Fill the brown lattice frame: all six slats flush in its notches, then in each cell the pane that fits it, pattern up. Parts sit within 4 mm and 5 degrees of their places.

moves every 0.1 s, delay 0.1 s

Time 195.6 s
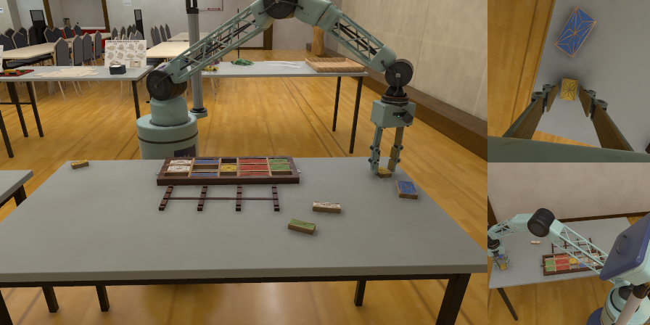C523 R629634551500600500402500480054e535494597

hold
hold
hold
hold
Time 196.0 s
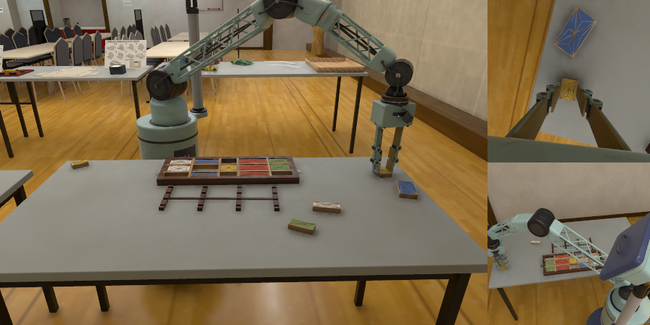C523 R629634551500600500402500480043e535494597

R500494500
R500486500
R499477500
R497475500500501500500
R488481502500504500500
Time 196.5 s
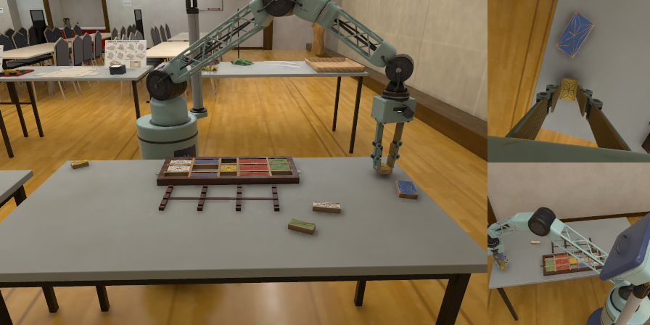C523 R628627551500600500402500480043e532489598

R476492503500509500500
R462497505500513500500
R451496506501516501500
R447496507501518501500
